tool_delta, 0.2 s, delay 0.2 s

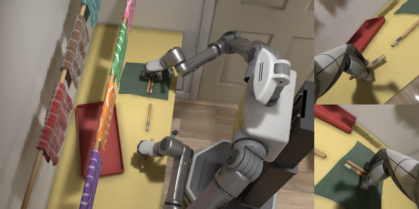R -22 1650 1035, 0 100 0, -99 0 16, 11, tips 17 31 122, 18 70 124, 7 47 80, -11 44 71. L -41 1640 622, 0 100 0, 95 0 -31, 1, tips 18 -40 122, 19 -65 123, 7 -48 70, -11 -46 61. Base. Camera 2441, 0 88 47, 100 0 0

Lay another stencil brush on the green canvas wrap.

R476523485500500501499t500500500i500500500m500500500r500500500 L563485488500500496499t498495498i501504499m500500500r500500500 B500500500
